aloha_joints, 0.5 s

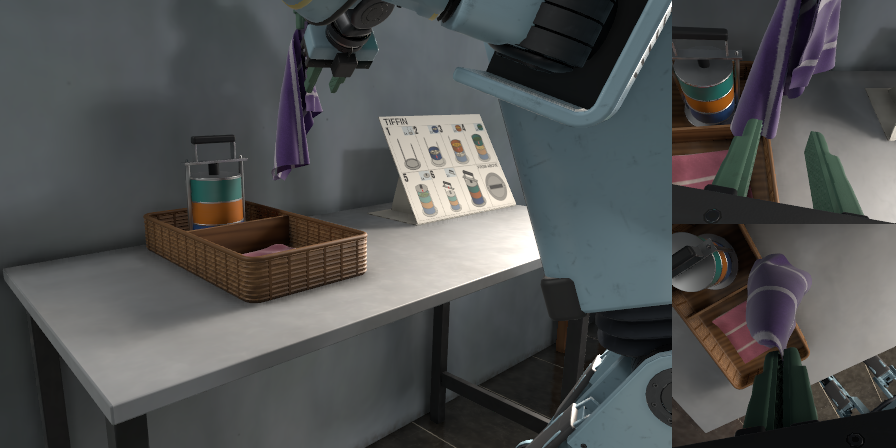R joints 141 11 -99 56 117 -107 81, 542 -101 452, -1 -3 -100, -58 -81 3, 2. L joints 129 29 -98 128 51 -59 79, 453 -21 334, 65 -50 -57, -62 -79 -1, 36. Torso joints 469. Base. Camera -52 817 304, 48 -85 -22, -87 -49 0
[2.260, 0.506, -1.713, 2.242, 0.896, -1.036, 1.380, 0.32, 2.454, 0.199, -1.725, 0.977, 2.045, -1.873, 1.420, 0.02, 0.469, 0.000, 0.000, 0.000]

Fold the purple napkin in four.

[2.262, 0.506, -1.712, 2.246, 0.896, -1.040, 1.383, 0.32, 2.456, 0.203, -1.724, 0.986, 2.046, -1.872, 1.426, 0.04, 0.469, 0.029, -0.035, -0.200]
